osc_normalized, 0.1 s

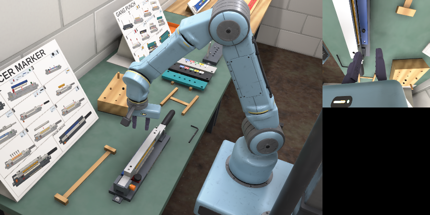R 459 110 969, 0 1 -100, 95 31 0, 31. Base. Camera 85 862 1717, 28 -73 -62, -90 -42 9

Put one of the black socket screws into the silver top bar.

[0.092, -0.121, 0.009, 0.001, 0.001, 0.168, 0.15, 0.000, 0.000, 0.000]
